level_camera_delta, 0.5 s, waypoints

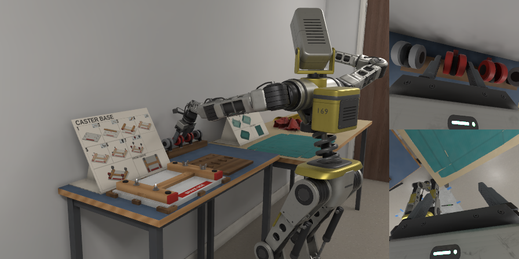R 644 188 1993, 0 100 0, 78 0 63, 110. L -84 436 1931, -41 87 28, 56 0 83, 60. Base. Camera 506, 0 19 98, 100 0 0

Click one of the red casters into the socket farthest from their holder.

R500500500 L499501500500500500460 B500500500
